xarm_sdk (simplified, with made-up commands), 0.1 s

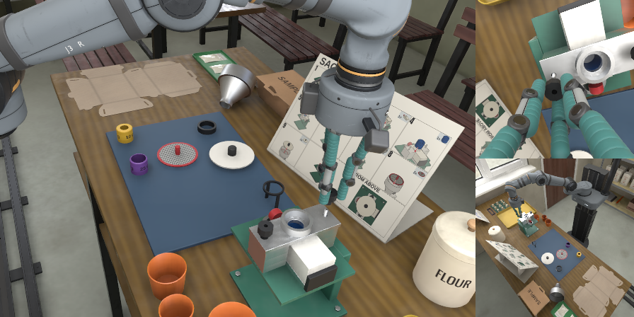R 642 -302 249, 0 0 -100, -93 -36 0, 23. Base. Camera 209 -666 710, 45 66 -60, 85 -52 7
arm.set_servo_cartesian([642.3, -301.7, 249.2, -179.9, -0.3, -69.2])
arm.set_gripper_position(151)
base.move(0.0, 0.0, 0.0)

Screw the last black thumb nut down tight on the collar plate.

arm.set_servo_cartesian([642.3, -301.7, 238.2, -179.9, -0.2, -69.2])
arm.set_gripper_position(6)
